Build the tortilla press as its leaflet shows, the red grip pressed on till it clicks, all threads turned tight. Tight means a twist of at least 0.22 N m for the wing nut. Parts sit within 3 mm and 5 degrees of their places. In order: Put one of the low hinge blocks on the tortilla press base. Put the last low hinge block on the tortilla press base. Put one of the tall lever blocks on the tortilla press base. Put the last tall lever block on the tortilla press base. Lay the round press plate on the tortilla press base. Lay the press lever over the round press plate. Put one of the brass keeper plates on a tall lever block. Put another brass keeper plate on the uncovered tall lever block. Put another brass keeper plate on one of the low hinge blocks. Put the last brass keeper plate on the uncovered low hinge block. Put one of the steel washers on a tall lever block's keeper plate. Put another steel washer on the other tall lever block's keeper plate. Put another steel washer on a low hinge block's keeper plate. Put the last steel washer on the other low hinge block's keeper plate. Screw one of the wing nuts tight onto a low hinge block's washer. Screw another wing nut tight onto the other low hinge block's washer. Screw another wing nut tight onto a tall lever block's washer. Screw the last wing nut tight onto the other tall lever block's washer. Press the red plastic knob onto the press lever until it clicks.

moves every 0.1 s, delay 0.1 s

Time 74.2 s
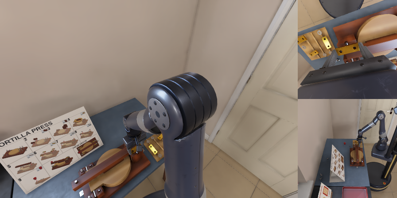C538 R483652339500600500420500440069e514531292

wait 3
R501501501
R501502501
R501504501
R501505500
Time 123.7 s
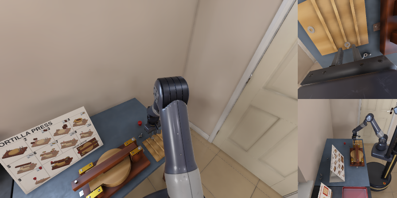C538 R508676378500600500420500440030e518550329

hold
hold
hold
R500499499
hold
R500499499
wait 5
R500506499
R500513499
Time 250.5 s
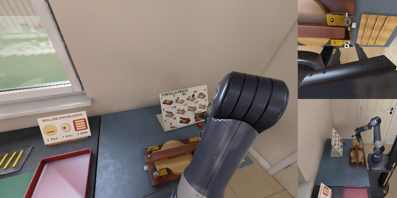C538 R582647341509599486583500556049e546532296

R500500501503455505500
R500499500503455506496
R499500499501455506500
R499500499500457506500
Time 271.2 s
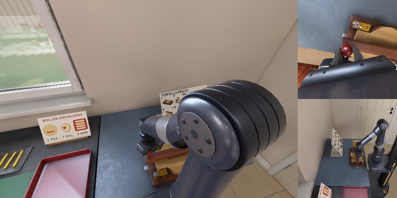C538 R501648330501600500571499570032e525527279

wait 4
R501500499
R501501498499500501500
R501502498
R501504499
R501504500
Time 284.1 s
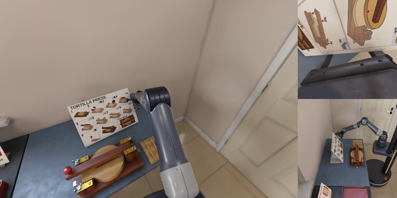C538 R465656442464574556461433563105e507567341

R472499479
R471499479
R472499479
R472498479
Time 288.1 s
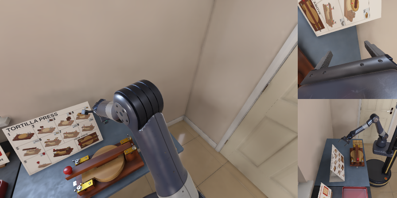C538 R425633389464574556460433563105e495542305

done
